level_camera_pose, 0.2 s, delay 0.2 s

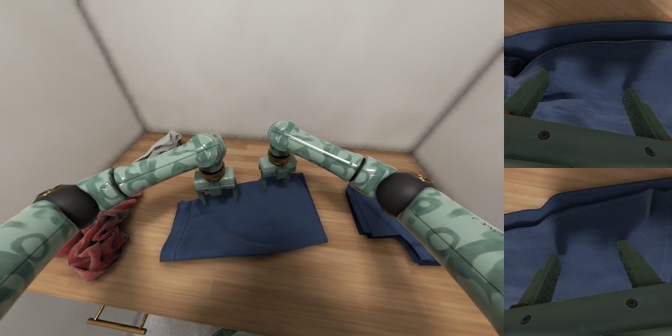R 81 474 383, -1 100 1, 97 1 26, 70. L -106 471 317, 1 100 0, 99 -1 15, 90. Base. Head 0 46. Camera 1316, 0 72 70, 100 0 0
R520618346499600501597501526070 L473618329501600500599499515090 B500500500 E500500

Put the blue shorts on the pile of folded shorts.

R521612342499600501597501523090 L472612330501600499599499485090 E500501
